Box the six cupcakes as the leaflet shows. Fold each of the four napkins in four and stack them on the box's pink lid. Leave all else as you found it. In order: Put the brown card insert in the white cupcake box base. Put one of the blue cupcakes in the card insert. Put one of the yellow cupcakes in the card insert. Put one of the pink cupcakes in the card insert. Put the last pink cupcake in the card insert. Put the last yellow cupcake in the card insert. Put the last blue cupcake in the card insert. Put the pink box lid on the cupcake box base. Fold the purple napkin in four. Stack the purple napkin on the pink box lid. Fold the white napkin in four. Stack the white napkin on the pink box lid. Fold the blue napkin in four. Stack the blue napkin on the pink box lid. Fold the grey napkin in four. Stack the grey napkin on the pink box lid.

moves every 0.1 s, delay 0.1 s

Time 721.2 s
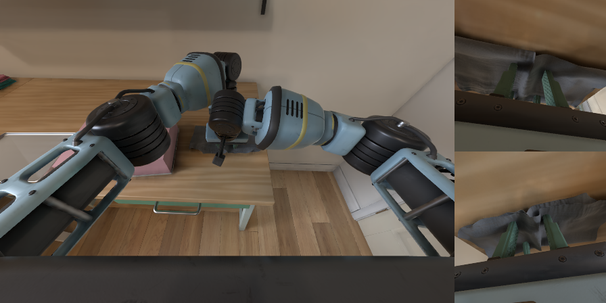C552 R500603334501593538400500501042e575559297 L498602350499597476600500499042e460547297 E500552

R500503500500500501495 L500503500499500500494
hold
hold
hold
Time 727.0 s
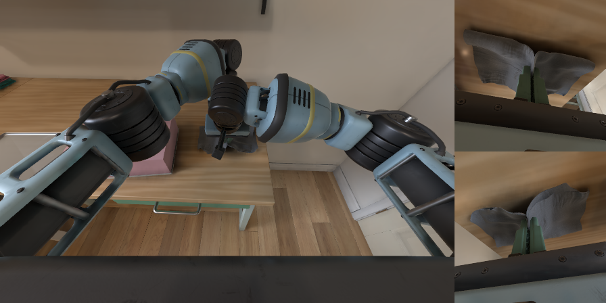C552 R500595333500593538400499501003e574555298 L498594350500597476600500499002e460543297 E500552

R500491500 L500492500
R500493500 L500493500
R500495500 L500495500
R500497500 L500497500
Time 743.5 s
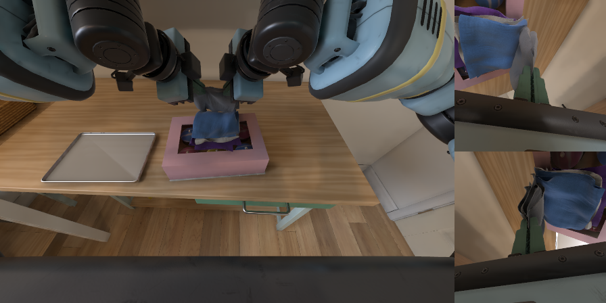C552 R499555337469574560504564423003e590534294 L484554336531572562495436576002e392528286 E500552

R500505493 L501505494
R500506493 L500506494
R500506494 L500506494501500500500
R500506494 L500506494
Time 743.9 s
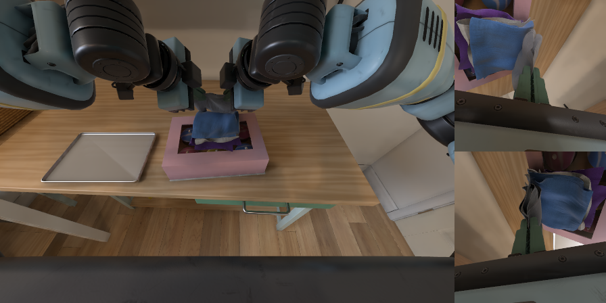C552 R500557334469574560504564424003e591535294 L484557333531572563495435576002e392529286 E500552

R500506494 L500507494
R500506494501500500500 L500507494
R500506494 L500506495
R500506494 L500506495
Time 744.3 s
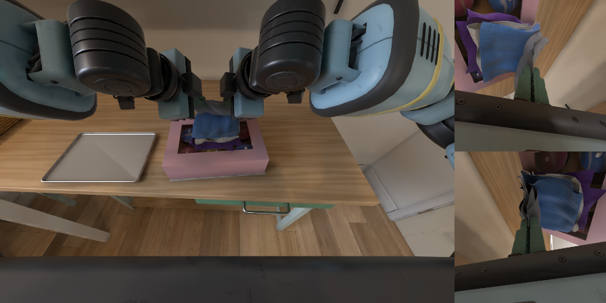C552 R500560331469573561504565424003e592537294 L484559331531571563495435576002e391530286 E500552

R500506495 L500507494501500500500
R500507495 L500507494
R500507495 L500507495
R500507495501500500500 L500507495
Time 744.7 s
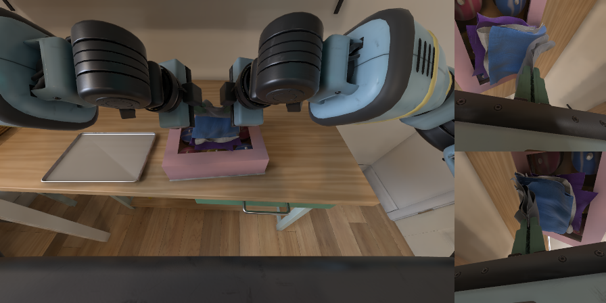C552 R500563329469573561504565424003e592538294 L484563328531571564495434575002e391532286 E500552

R500507495 L501507496
R500507495 L500507496
R500507496 L500508496501500500500
R500507496 L500508496
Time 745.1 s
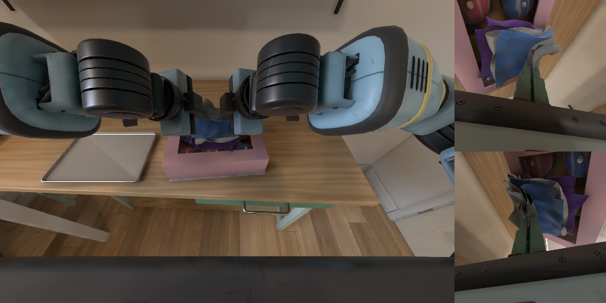C552 R500566327469572562504566425003e592540294 L484565326531571564495434575002e390534286 E500552

R500507496501500500500 L500508496
R501507496 L500508496
R501508496 L500508496
R500508496 L500508497501499500500
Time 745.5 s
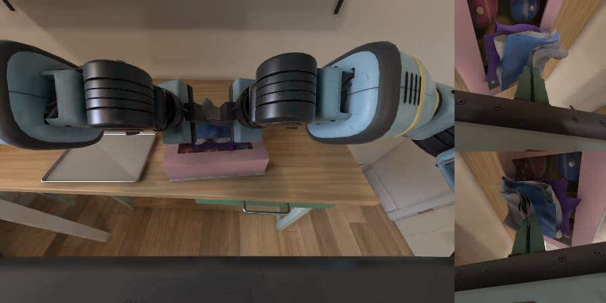C552 R500569325469572562504566425003e593542294 L484569324531570564495434575002e390536286 E500552

R499506497 L500507497
R500505497 L500506497
R500504498 L500504498
R500503499501500500500
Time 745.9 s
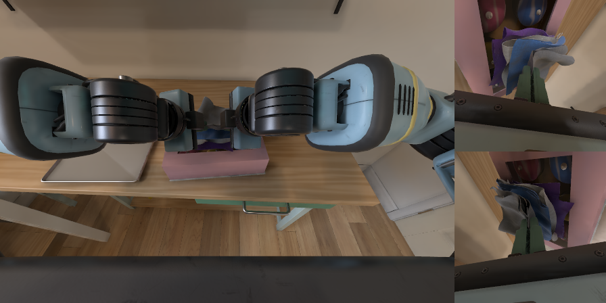C552 R500571324469572562504566425003e593544294 L484572323530570565495433574002e390537286 E500552

L500501499
hold
hold
hold
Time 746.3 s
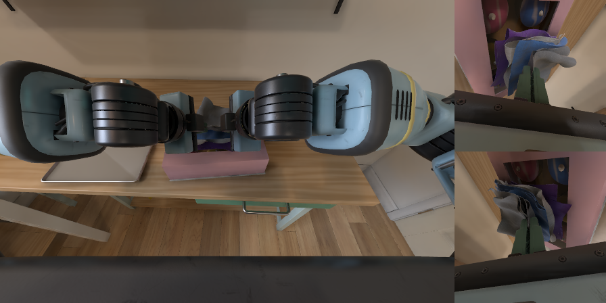C552 R500572323469571563504567426003e593544294 L484572323530570565495433574002e390537286 E500552

R500499499500500500523 L500499500500500501524
R500498499 L500498499
R500497498 L501497498
R500496497 L500496497
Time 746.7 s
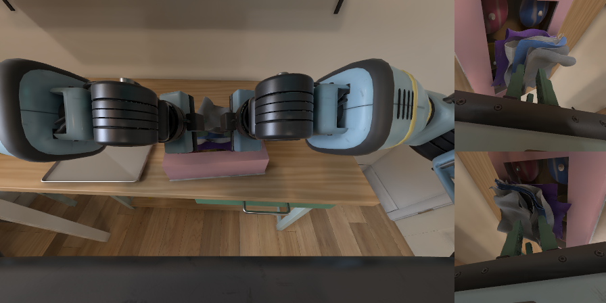C552 R500571323469571563504567426026e593544294 L484572322530570565495433574026e391537286 E500552

R500496495 L500496495
R500497493 L500497493
R500498492 L500498492
R500498492 L500498492
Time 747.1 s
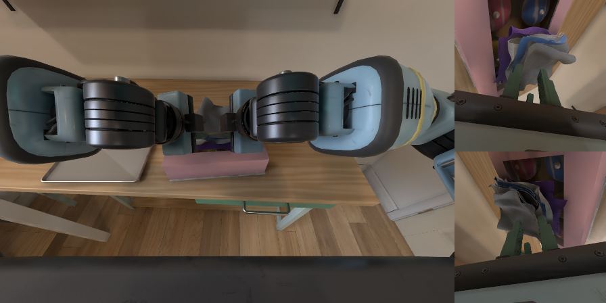C552 R500570320469571563504567426026e592543294 L484570320530570565495433574026e391536286 E500552

R500498492 L500498493e498494499
R500498492 L500498493
R500498493 L501497493
R500497493 L501497493
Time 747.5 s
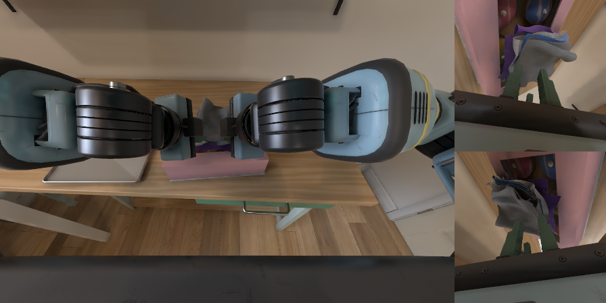C552 R500570317469571563504567426026e592543294 L484570317530570565495433574026e391535287 E500552

R500495494 L500495493
R500495494 L500495493
R500495494 L500495494
R500494494 L500494495
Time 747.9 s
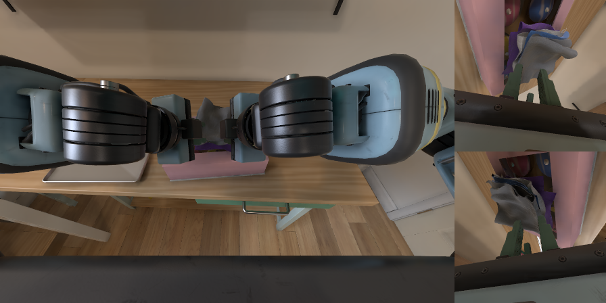C552 R500567314469571563504567426026e591541295 L484568314530570565495433574026e391533287 E500552

R500494495 L500494495
R500495495 L501495494
R500495495 L501495495500501499500
R500496496 L500495496
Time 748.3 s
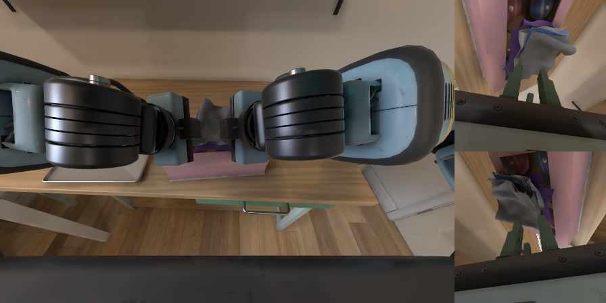C552 R500565312469571563504567426026e591539295 L484565311531570565495433574026e391532286 E500552

R500497497 L499497497500500500500
R500498498 L500499498
hold
L500499500
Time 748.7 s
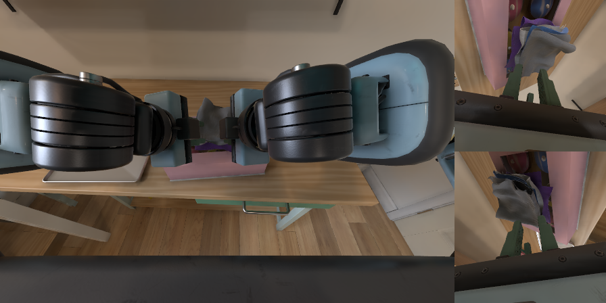C552 R500564311469571563504567426026e590539295 L484565310531570565495433574026e391531286 E500552

hold
hold
R501499500499500499540 L500499502499500500500
R502498499498500499540 L499498503497499501500
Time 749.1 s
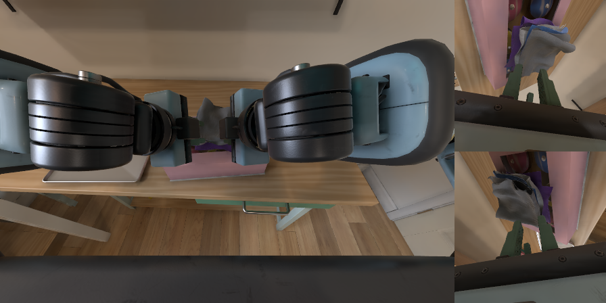C552 R500564311470572562504566425027e590539295 L484564311530570565495433574026e391531286 E500552

R504496499496500499540 L498495506494499502500
R507494499494501499529e505493498 L498493508492499502500
R509493498493501499500e507491497 L497491511490499503500
R509492497493501498500 L497490512488498503500
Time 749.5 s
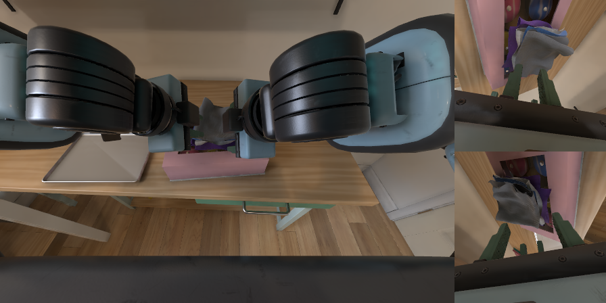C552 R503561310471577557504560420070e592535294 L483561314526578557496442582026e392528286 E500552

R510491497493501498500 L497489512488498503500
R510491498492501498500 L497491512488499503500
R511492498492502498500 L498493513488498503500e508491503
R512493498492502498500 L498495515489498503500
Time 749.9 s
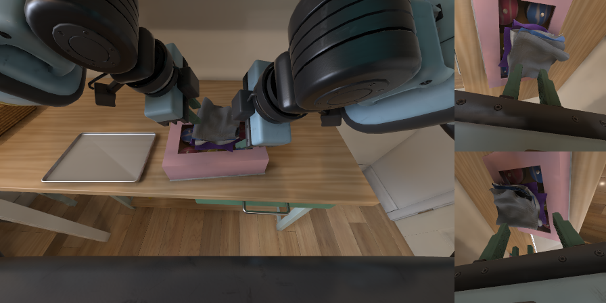C552 R507557309475584548504550414070e594532293 L482557320521588542496458591026e396524287 E500552

R513494498493501498500 L498497517490498503500
R513495498493501498500 L498500518490497503500
R513495498494501498500 L499502518490497503500
R514496499494502498500 L499502518490497503500
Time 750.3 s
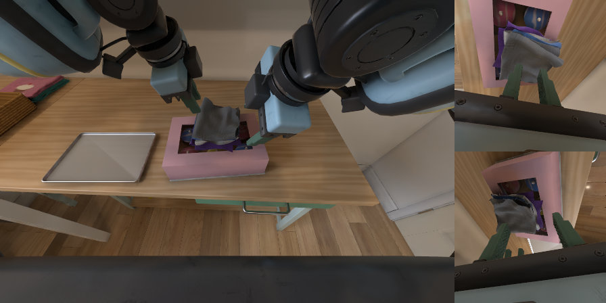C552 R513555308478589539504541409070e598531291 L481556328515595528494472596026e401523290 E500552

R514497499494502498500 L499502518491498503500
R514497499494501498500 L500503518491498503500
R515497499494501498500 L500503518491497504500
R515497499494502498500 L499504518491497503500
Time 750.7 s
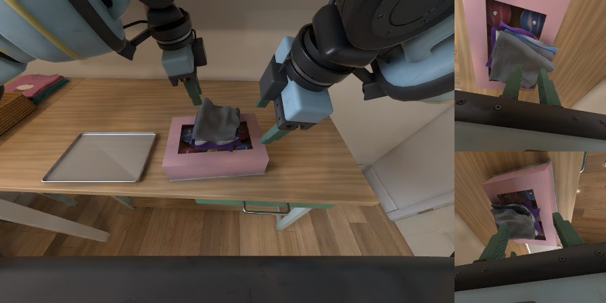C552 R519553308481593531503532405070e601531289 L481557336509598515491486599026e410524294 E500552

R515497499494502498500 L499507516492498502500
R515496499494502498500 L499511515493499501500
R513497499495501498500 L500513512494500501500
R511498499496501498500e510485491 L500512509496500500500e507504502
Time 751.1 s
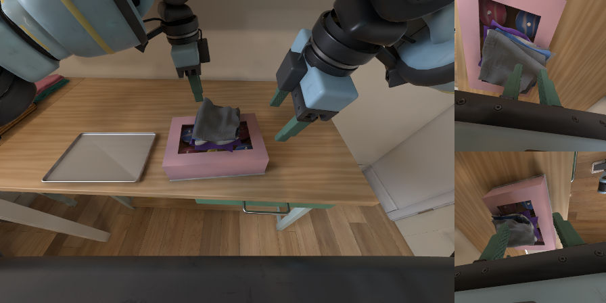C552 R526552307485596523501524403070e604530288 L480561343507600503489497599026e417526296 E500552

R507498499497501499500 L500509506498500500500
R504498499 L500505503499500500500
R502501499499500500500
L500500501
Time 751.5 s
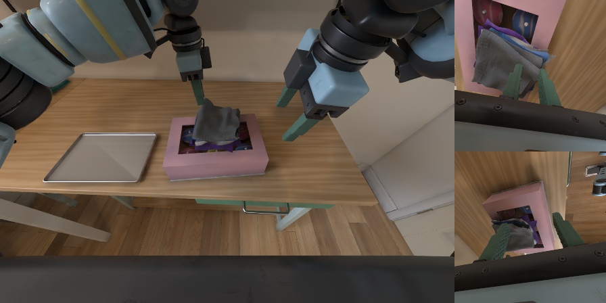C552 R528552307486597521501521402070e606527286 L480565345507600501489500599026e418527297 E500552

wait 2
L500500500
hold
L501500500
L503500499
L504500499
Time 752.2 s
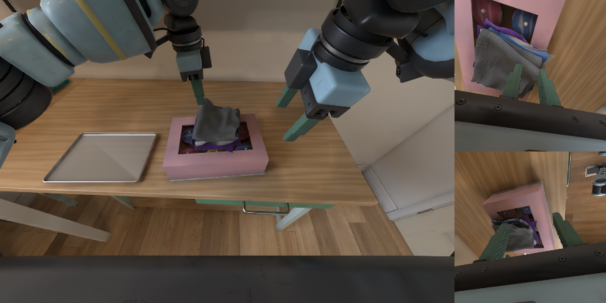C552 R528552307486597521501521402070e606528286 L481565345507600501489500599026e419527297 E500552

L504501499
L505501499
L505501499499500500500
L505501499
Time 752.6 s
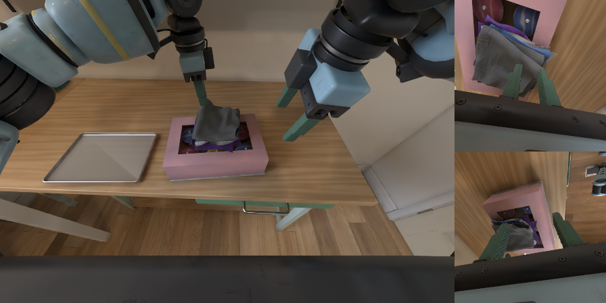C552 R528552307486597521501521402070e606528286 L483565344507600501489500599026e420527297 E500552

L503503499
L502505500
L500505500
L499505500
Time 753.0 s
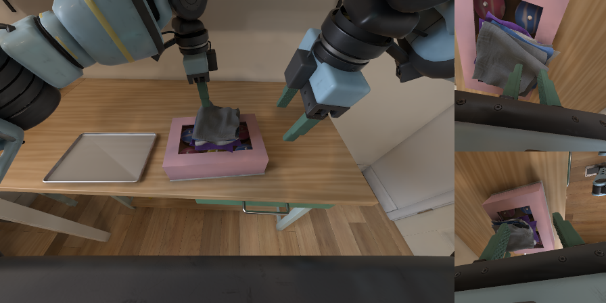C552 R528552307486597521501521402070e606528286 L484567344507600500489500599026e421528298 E500552

L498505500
L499506500
L499506500
L499505500
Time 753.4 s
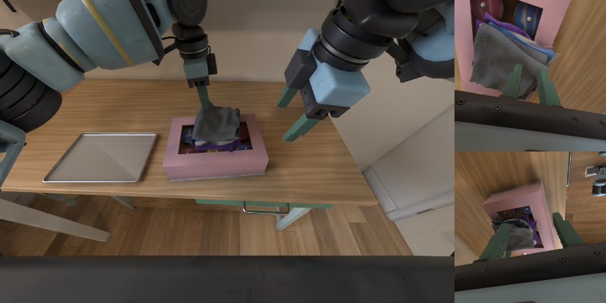C552 R528552307486597521501521402070e606528286 L483569344507600500489500599026e420530298 E500552

L499505500
L499505500
L499505500
L499505500
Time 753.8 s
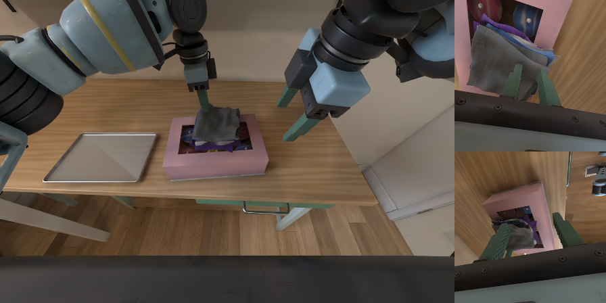C552 R528552307486597521501521402070e606528286 L483571344507600500489500599026e419531298 E500552

L499505500
L499505500
L499506500
L499506500
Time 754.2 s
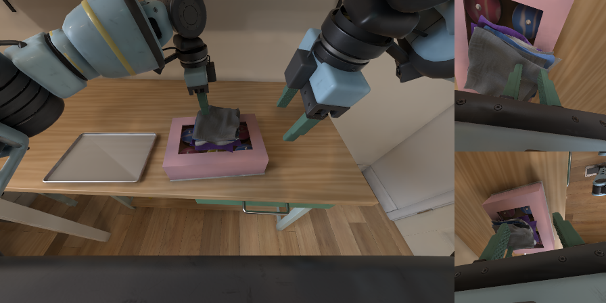C552 R528552307486597521501521402070e606528286 L483573344507600500489500599026e419532298 E500552

L499505500
L499504500
L499504500
L499504500
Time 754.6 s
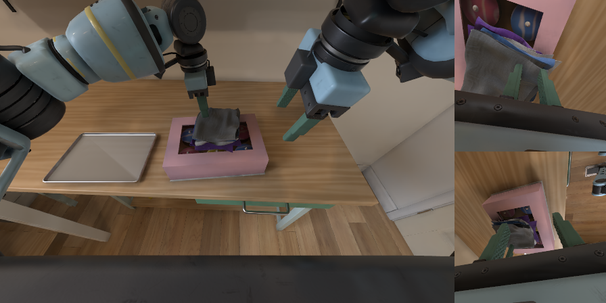C552 R528552307486597521501521402070e606528286 L482575344507600500489500599026e418533298 E500552

L499503500
L500502500
hold
hold
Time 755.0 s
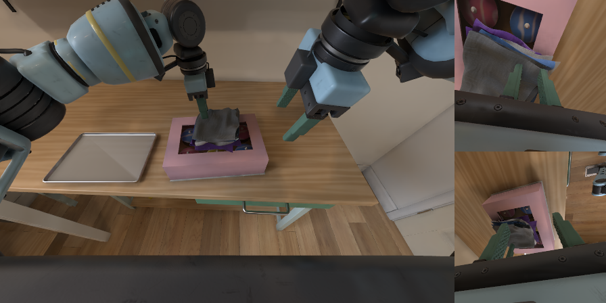C552 R528552307486597521501521402070e606528286 L482577344507600500489500599026e418534298 E500552

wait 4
L500501500
L500502500
L500503500
L499503500
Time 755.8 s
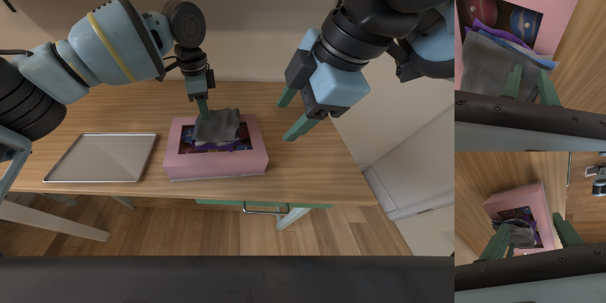C552 R528552307486597521501521402070e606528286 L482577344507600500489500599026e418534298 E500552

L499503500
L500503500
L500503500501500500500
L500503500
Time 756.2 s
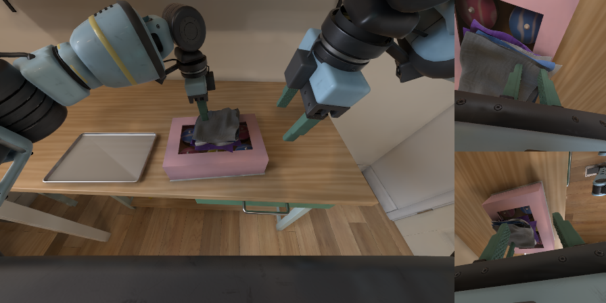C552 R528552307486597521501521402070e606528286 L482579344507600501489500599026e417535298 E500552

Le498497499
hold
hold
L500501500
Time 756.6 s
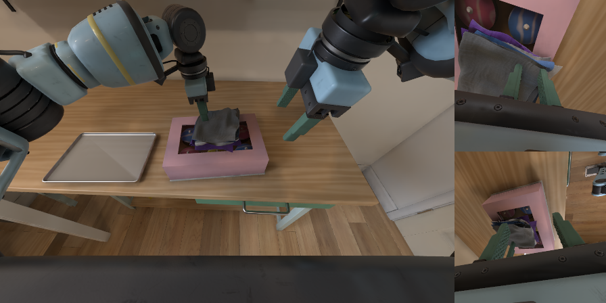C552 R528552307486597521501521402070e606527286 L482579344507600501489500599026e417534298 E500552

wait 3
L500500500
hold
hold
L500498500
L500495500
L500491500
L500487500
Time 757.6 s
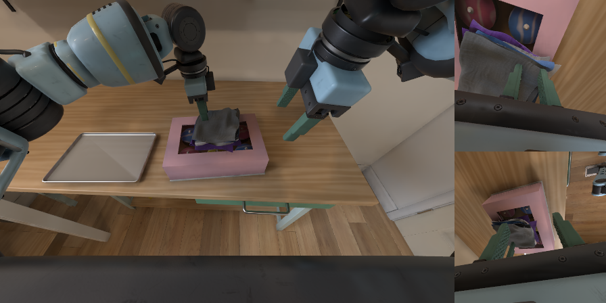C552 R528552307486597521501521402070e606527286 L482577344507600501489500599026e417533297 E500552

L500483500
L500481499
L499481498
L497482496
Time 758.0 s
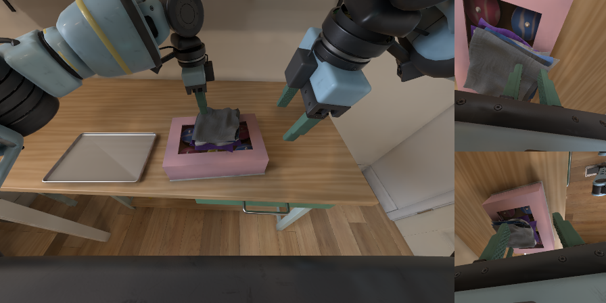C552 R528552307486597521501521402070e606527286 L482570343507600501489500599026e418530297 E500552

L495483493501501500500
L494484491502502500540
L492486489503502499540
L491488488503501499534e483491493
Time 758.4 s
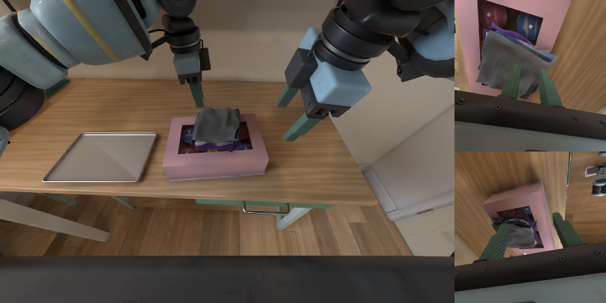C552 R528552307486597521501521402070e606527286 L479563340507600503491497600043e413527295 E500552

L491490488503501499500e483493493
L491490487503502499500
L491490487503502499500
L491491487502502500500
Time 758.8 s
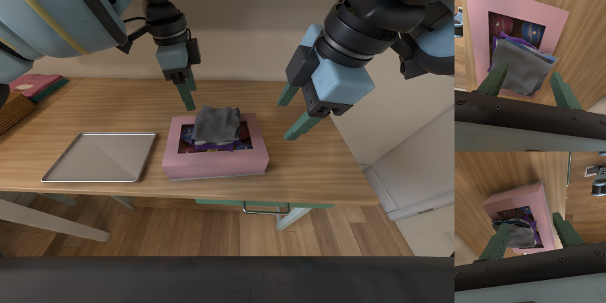C552 R528551307486597521501521402070e606527285 L475557334509599508493493599070e406524292 E500552

L491491486502502500500
L491492485503502499500
L491494485503502499500
L491495484502501500500
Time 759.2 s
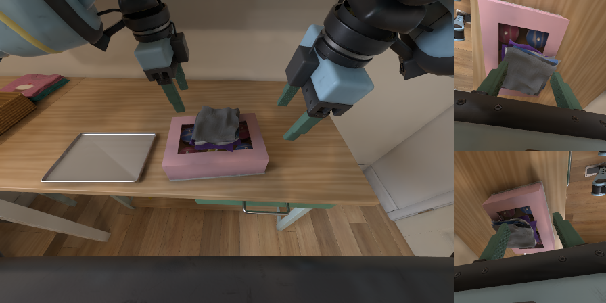C552 R528551307486597521501521402070e606527285 L471554328510599512496488599070e399523289 E500552

L492495484502501500500
L492496484502501499500
L492497484502501499500
L492497483503501499500e486496490
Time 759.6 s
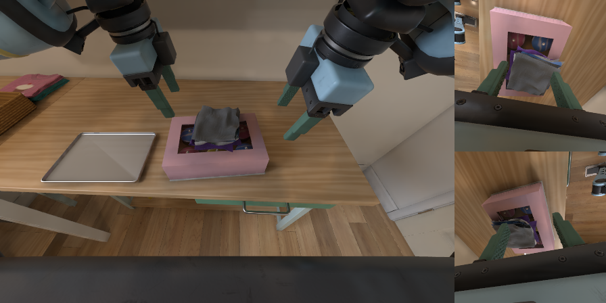C552 R528551307486597521501521402070e606527285 L468552321512598515497485599070e393523285 E500552

L492496484
L492496484502501500500
L493497486502501500500
L493497488502501499500
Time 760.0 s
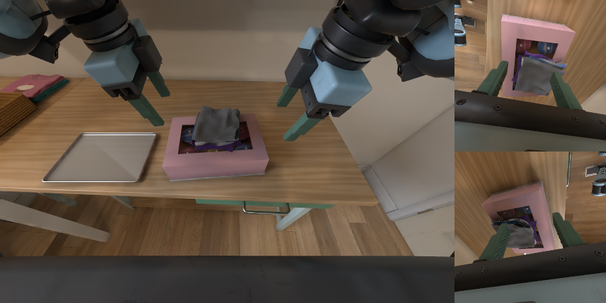C552 R528552307486597520501521402070e606527286 L464551314512597519499481598070e387522282 E500552

L495498491
L498499494501500500500
hold
L500500500
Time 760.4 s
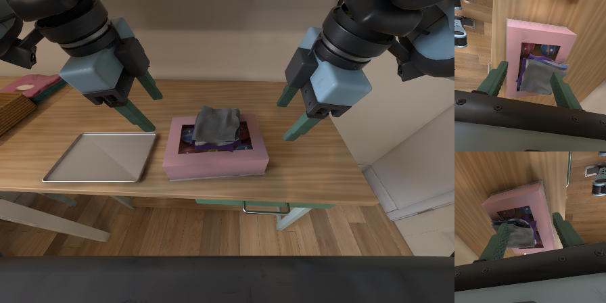C552 R528552307486597521501521402070e606527286 L463550310513597521499479598070e385522280 E500552

hold
hold
hold
hold
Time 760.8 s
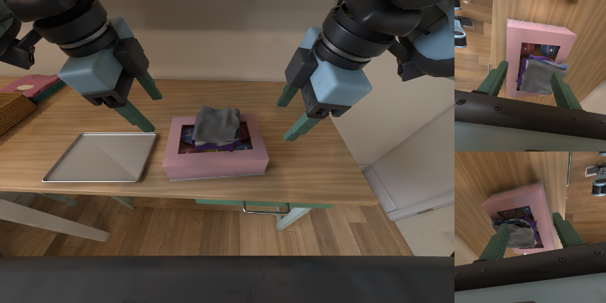C552 R528552307486597521501521402070e606527286 L463550310513597521499479598070e385522280 E500552

hold
hold
hold
hold
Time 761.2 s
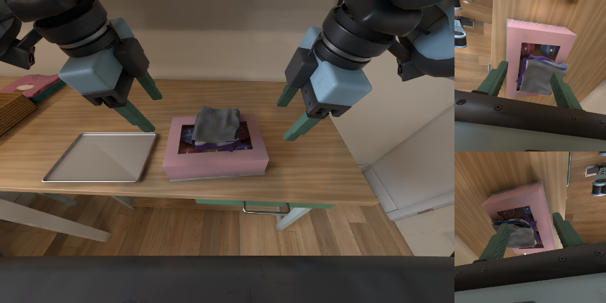C552 R528552307486597521501521402070e606527286 L463550310513597521499479598070e385522280 E500552

done
